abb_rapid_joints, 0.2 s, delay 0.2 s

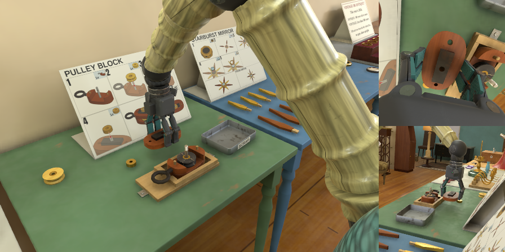R joints 148 -10 -34 107 -150 54 -112, 664 -431 70, -1 0 -100, -92 40 1, 77. Torso joints 392. Camera 255 269 569, 35 -79 -50, -92 -40 -1
MoveAbsJ [147.9,-9.8,-33.9,107.3,-149.8,54.1,-111.7], vmax, fine, tool0;
g_MoveTo 77.1;
Set_torso [392.2];

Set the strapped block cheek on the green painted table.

MoveAbsJ [144.0,-8.1,-32.6,107.7,-147.3,48.8,-112.7], vmax, fine, tool0;
g_MoveTo 67.3;
